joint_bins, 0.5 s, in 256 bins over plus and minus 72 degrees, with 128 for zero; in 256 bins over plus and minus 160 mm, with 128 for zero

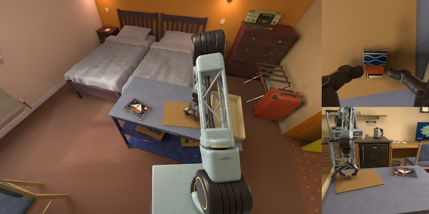R joints -3 53 -16 110 31 22 76, 650 -103 872, -2 -2 -100, -37 -93 3, 49, tips 0 -37 159, 30 124 157, 0 35 161, -30 125 156. Torso joints 655. Base. Camera 16 200 1801, 63 -2 -78, -3 -100 0

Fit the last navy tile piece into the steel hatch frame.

129 130 130 128 129 125 127 82 128 128 128 128 128 128 128 128 128 128 128 128 128 128 128 128
